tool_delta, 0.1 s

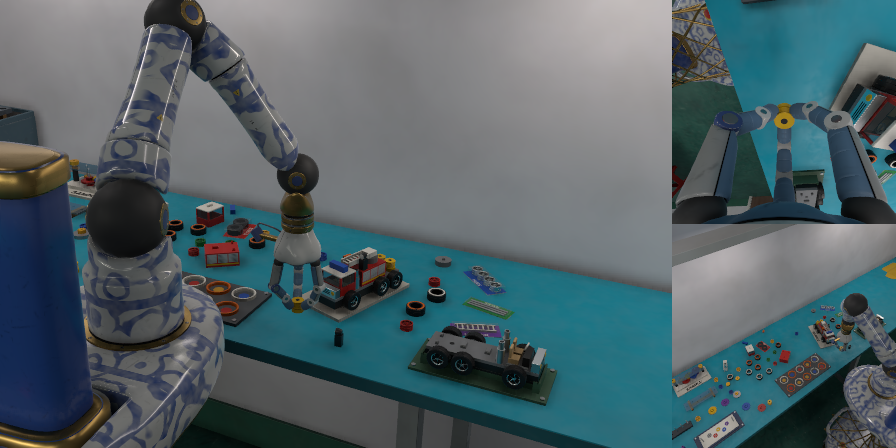R -57 685 1263, 0 100 0, 87 0 50, 17, tips 0 -16 146, 14 8 146, -15 9 146. Base. Camera 757, 1 39 92, 100 -2 0

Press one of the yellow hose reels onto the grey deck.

R464539471501499511485t500512494i484491491m516491491
